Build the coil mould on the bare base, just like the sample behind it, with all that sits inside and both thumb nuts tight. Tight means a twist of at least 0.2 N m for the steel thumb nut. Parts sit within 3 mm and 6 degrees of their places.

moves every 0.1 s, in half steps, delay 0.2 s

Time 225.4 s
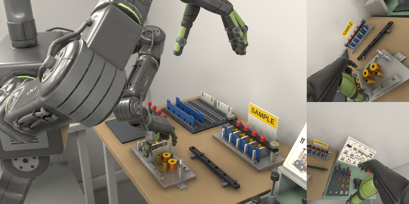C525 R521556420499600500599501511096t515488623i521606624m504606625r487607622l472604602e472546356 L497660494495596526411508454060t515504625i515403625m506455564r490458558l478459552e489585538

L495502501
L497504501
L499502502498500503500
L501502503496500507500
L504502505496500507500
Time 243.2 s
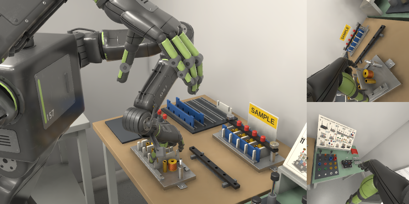C525 R496556381499600500596501474096t515488623i521606624m504606625r487607622l472604602e428546340 L502660485491593536412509454061t514506625i515404626m506455564r490458558l478459552e511577513

L496502500
L497504501
L499504502498500503500
L502502504496500507500
L504502505496500507500
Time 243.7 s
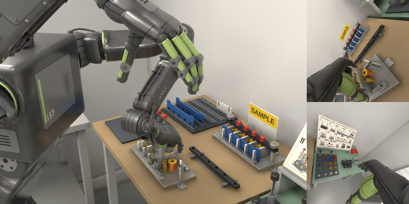C525 R496556381499600500596501474096t515488623i521606624m504606625r487607622l472604602e428546340 L501661485491593536412509454061t514505625i515403626m506455564r490458558l478459552e511578513

L504502505496500507500
Lt501495501i500507501
L501498503499500502500
L499498502
hold
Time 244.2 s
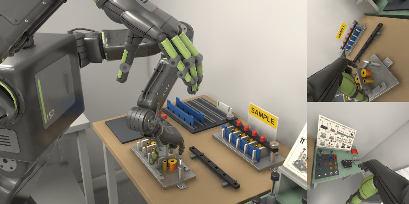C525 R496556381499600500596501474096t515488623i521606624m504606625r487607622l472604602e428546340 L502662485486593533411503454061t514506625i515404626m506455564r490458558l478459552e511577517

hold
hold
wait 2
Lt500497501i500503501
Lt500501500i500501500
Lt500502500i500498500
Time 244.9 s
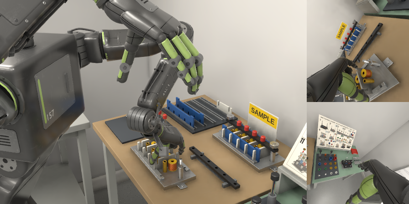C525 R496556381499600500596501474096t515488623i521606624m504606625r487607622l472604602e428546340 L502662485486593533411503454061t515506625i515404626m506455564r490458558l478459552e511577517

Lt500503499i500496499
Lt500504499i500492498m500501502r500500502l500500502
L498496503m500501505r500501504l501502503
L498476503m500500506l501502505
L500454507500502500500t500499500i500501500m500500506r500500504l500501504
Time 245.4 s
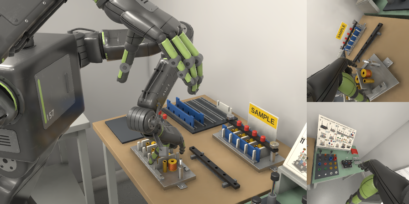C525 R496556381499600500596501474096t515488623i521606624m504606625r487607622l472604602e428546340 L502662485486593533411503454069t515511623i515398625m506456565r490458559l478459553e511577517

L514446527498514499500i500501501m500500505l500500504
L529450552497524501500r500500502l500500502e480444581
L540466570496532500500r500500502l500500502e468450602
L543482577496536500500m500500501e456472621
L545492580496536500500r500501501e440508644
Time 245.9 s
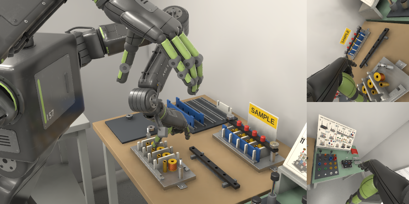C525 R496556381499600500596501474096t515488623i521606624m504606625r487607622l472604602e428546340 L506652491489593534407502463069t515510623i515397624m506456573r490459564l479461559e508568527

L546496579494536499500r500501501e420538655
L545498580494538499500e396558652
L544498579496538500500e380564636
L545496580496536500500e372564610
L548496580496536500500e378550584
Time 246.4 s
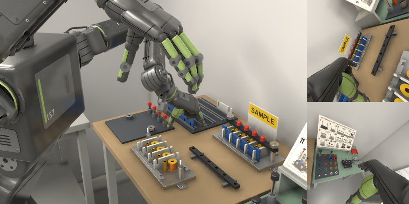C525 R496556381499600500596501474096t515488623i521606624m504606625r487607622l472604602e428546340 L519650512499595531400501496069t515510623i515397624m506456574r490460566l478461560e489571566

L548496580497538498500
L548496580496538500500
L546496579496538502500
L546496579497536501500
L548496580496538500500
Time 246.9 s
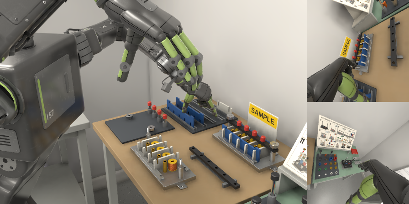C525 R496556381499600500596501474096t515488623i521606624m504606625r487607622l472604602e428546340 L532650534508596527405499531069t515510623i515397624m506456574r490460566l478461560e458584587

L546496579495538501500
L546494576497536501500
L545494573499536502500
L545498573499538502500
L544500575497538501500
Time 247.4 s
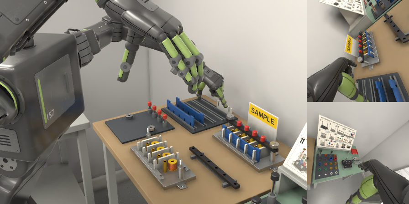C525 R496556382499600500596501474096t515488623i521606624m504606625r487607622l472604602e428546340 L547650558514597519423498564069t515510623i515397624m506456574r490460566l478461560e453585589

L542506574497536501500
L540510566499532502500
L533520547500524500500
L520530528501514498500
L505528515501506498500
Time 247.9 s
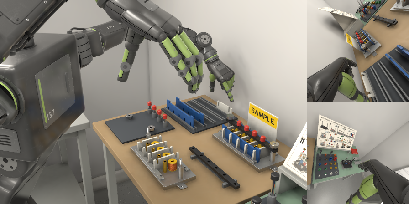C525 R496556382499600500596501474096t515488623i521606624m504606625r487607622l472604602e428546340 L559652578516598512448498585069t515510623i515397624m506456574r490460566l478461560e469582582

L498518503
L496508500
hold
L498498499
hold
